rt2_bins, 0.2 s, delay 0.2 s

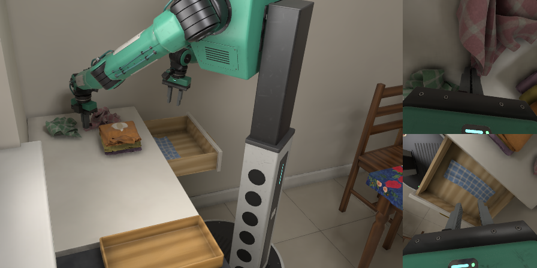R 351 -100 938, 10 2 -100, 98 16 10, 33. L 690 87 794, -1 0 -100, -100 3 1, 2. Base. Camera -456 1192 1633, 40 -78 -49, -87 -49 7

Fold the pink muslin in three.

0 128 128 128 128 128 128 179 127 125 146 127 127 126 255 128 128 128
